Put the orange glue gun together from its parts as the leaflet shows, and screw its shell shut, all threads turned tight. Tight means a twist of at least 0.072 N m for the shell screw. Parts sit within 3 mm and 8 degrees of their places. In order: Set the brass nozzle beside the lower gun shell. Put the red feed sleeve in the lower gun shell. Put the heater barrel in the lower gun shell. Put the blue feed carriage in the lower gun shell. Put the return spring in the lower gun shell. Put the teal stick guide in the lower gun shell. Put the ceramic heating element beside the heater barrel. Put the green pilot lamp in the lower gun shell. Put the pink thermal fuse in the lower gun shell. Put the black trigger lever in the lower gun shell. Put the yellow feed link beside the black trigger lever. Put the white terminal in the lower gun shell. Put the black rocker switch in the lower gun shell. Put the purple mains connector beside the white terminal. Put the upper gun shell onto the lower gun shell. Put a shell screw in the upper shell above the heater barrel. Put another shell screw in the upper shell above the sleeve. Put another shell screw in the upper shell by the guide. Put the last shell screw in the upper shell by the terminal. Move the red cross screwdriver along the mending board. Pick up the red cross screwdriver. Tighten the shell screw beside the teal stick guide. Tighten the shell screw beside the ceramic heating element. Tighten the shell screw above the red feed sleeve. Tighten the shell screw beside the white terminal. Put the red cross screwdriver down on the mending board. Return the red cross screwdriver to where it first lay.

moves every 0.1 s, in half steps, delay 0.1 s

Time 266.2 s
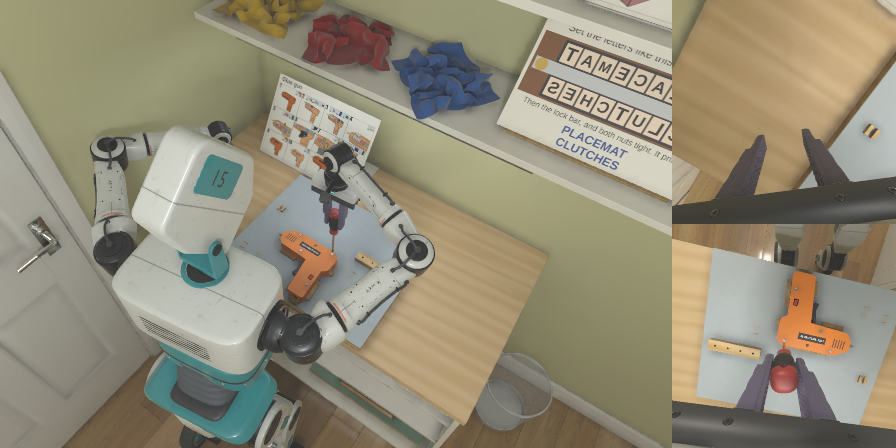C553 R510780464500600500414500550033e553731405 L425814519500600500599500513055e359736484

R500514500500508500500
R500506500500544500500
R502502500500584498500
R502502500500602498500e500490496
R500500500500604498500
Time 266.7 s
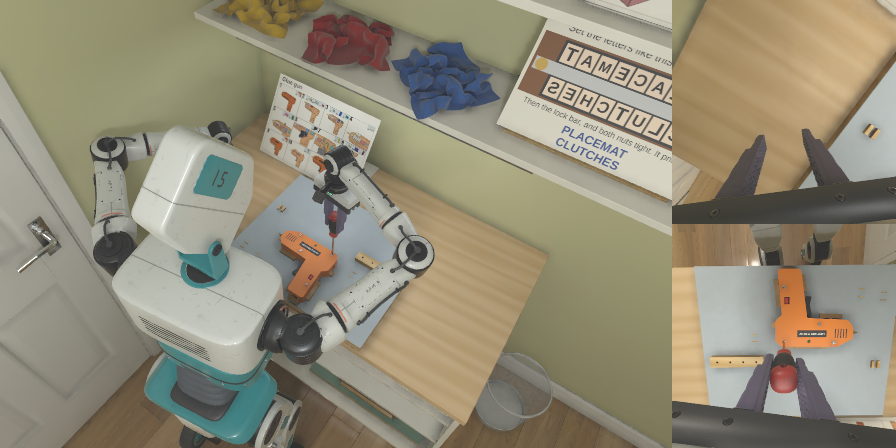C553 R510782464499600499442500581033e554731405 L425814519500600500599500513055e359736484

R500500500500604498500
R500500500500606498500e500488496
R502500500500606498500
R502500500500604498500
R502500502500604498500e498488498
